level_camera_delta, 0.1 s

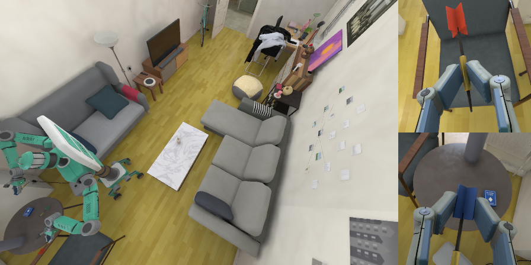R -1607 1517 71, -19 60 -78, -97 0 24, 20. L -1148 1519 -302, -27 59 -76, -94 -1 33, 8. Base. Camera 2538, 7 89 46, 100 -8 0

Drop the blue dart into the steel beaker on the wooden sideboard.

R499500500500500500480 L499500500500500500492 B458487558
